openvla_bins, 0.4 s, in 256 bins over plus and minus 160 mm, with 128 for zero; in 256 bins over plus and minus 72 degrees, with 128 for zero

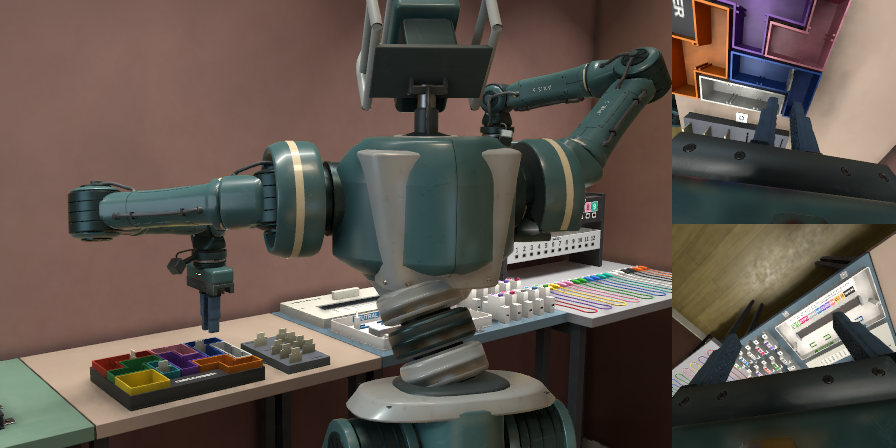R 335 -53 1701, 0 99 15, -97 3 -24, 110. L -250 201 1609, -1 99 15, -61 -12 79, 16. Base. Camera 516, 0 -99 -15

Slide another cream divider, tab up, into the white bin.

128 128 128 128 128 128 255 182 123 160 128 129 128 38 128 128 128
